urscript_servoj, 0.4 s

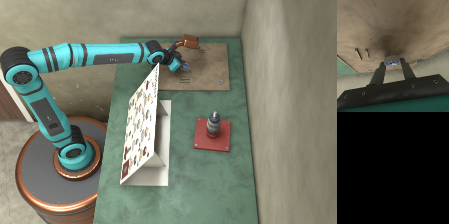R joints -26 -8 121 0 24 0, 636 283 42, 61 30 -73, -44 90 0, 41. Base. Camera 653 -892 1399, -5 55 -83, 100 4 -4
servoj([-0.4580, -0.1389, 2.1034, -0.0002, 0.4229, 0.0038])
rq_move(160)
set_base([0.000, 0.000, 0.0000])

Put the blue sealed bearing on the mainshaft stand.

servoj([-0.4580, -0.1498, 2.0736, 0.0001, 0.4631, 0.0034])
rq_move(183)
set_base([0.000, 0.000, 0.0001])
